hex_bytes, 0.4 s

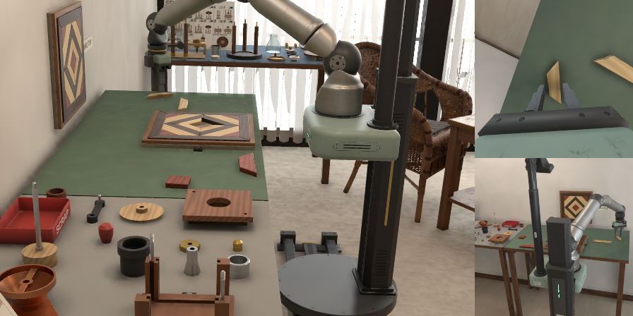R -263 533 2262, 0 100 0, 55 0 -84, 35. Base. Camera 569, 1 33 94, 100 -3 0

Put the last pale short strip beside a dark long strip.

80B8008A7800800800ADA800800800
